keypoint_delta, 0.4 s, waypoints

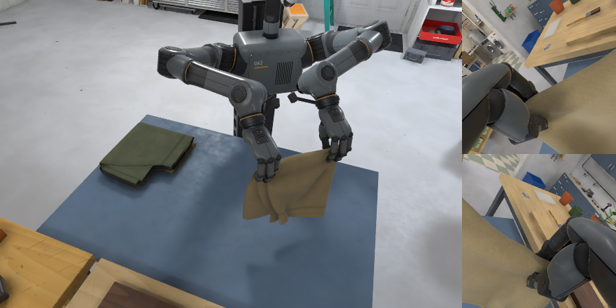R 100 618 557, 4 99 -14, 36 -15 -92, 3, tips 17 32 123, 24 50 125, 6 51 126, -13 48 121. L 282 616 631, 6 99 -15, -34 16 93, 3, tips 15 -38 122, 24 -58 125, 6 -58 125, -13 -53 122. Base. Camera 1701, 0 70 72, 100 0 0

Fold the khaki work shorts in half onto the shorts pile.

R531498473509499491510500501t506541480i498475486m500484491r500500500 L520499495505499491507500502t507464481i498525488m500513493r500503499 B500500500
